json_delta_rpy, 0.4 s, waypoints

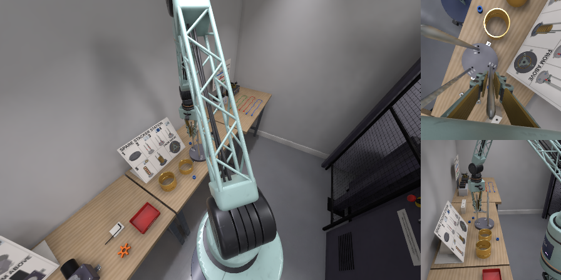R 579 -460 189, 0 0 -100, 95 32 0, 19. Camera 25 142 908, 39 -60 -70, -84 -54 0

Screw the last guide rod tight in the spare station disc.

{"arm": {"position": {"x": -0.3, "y": -0.8, "z": 0.5}, "rotation": {"roll": 0.1, "pitch": 0.0, "yaw": 38.9}}}
